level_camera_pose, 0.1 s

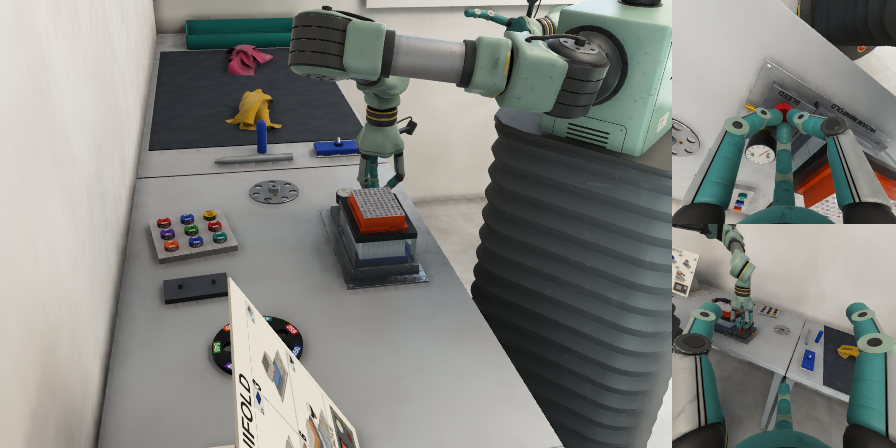R 349 393 1521, -88 7 -47, -43 30 85, 142, tips 0 -82 147, 71 41 147, -71 41 147. L 97 615 1205, 0 100 0, 95 0 -30, 6, tips 0 12 147, 10 -5 146, -9 -5 146. Base. Camera 683, 1 50 87, 100 -2 0
R587598630412507453457530585142t500500500i500500500m500500500 L524654551500600500595500470006t500500500i500500500m500500500 B500500500

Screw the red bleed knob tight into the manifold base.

L525656551500600500586500450006i500500501m500500501
